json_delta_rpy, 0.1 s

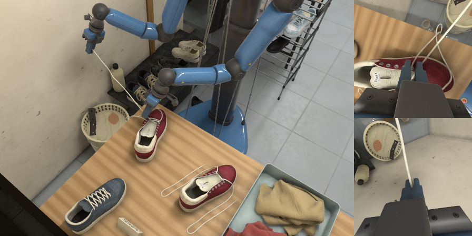R 406 -572 989, 34 -25 -91, 92 -12 37, 5. L 522 -140 911, 40 -25 -88, -91 -17 -37, 12. Base. Camera 1162 424 2039, -50 -31 -81, -55 84 2

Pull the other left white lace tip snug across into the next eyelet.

{"right": {"grip": 0.00}, "left": {"position": {"x": -0.6, "y": 1.5, "z": 1.2}, "rotation": {"roll": 5.2, "pitch": 0.6, "yaw": 2.4}}}
